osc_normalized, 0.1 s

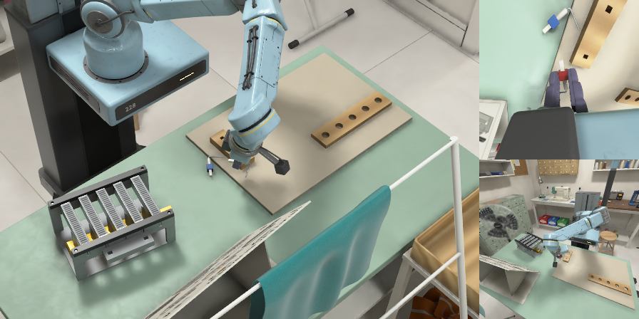R 581 -40 71, -28 6 -96, -51 83 20, 13. Camera 1408 -803 1369, -48 45 -75, 66 75 3

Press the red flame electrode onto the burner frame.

[-0.014, 0.011, 0.000, 0.058, -0.068, 0.263, 1.00]
